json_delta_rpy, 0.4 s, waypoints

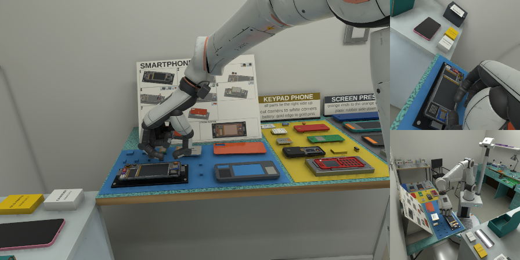R 571 -268 42, -4 -2 -100, 91 41 -4, 9, tips 24 45 155, 25 89 157, 9 61 105, -14 57 94, -30 55 84. Camera 199 216 378, 47 -79 -39, -87 -48 -6

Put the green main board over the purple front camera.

{"arm": {"position": {"x": 14.0, "y": -15.0, "z": 5.0}, "rotation": {"roll": 0.0, "pitch": -0.1, "yaw": 0.0}, "grip": 0.03, "thumb": {"thumb_x": 0.0, "thumb_y": 2.0, "thumb_z": 0.0}, "index": {"index_x": 0.0, "index_y": -3.1, "index_z": 0.0}, "middle": {"middle_x": 0.0, "middle_y": 1.0, "middle_z": 0.0}, "ring": {"ring_x": 0.0, "ring_y": 0.0, "ring_z": -1.0}, "little": {"little_x": 0.0, "little_y": 0.0, "little_z": 1.0}}}
